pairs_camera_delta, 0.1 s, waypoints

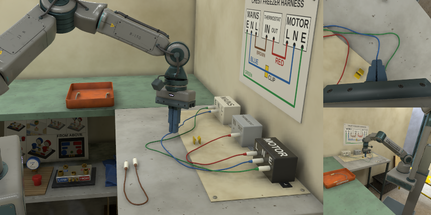R 37 63 1017, -4 97 24, -83 -17 53, 1. Camera 444, 0 -95 -33

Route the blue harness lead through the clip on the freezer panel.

position x=+20 y=+3 z=-9 rotation rx=+0.0 ry=-8.5 rz=-2.9 grip=-1
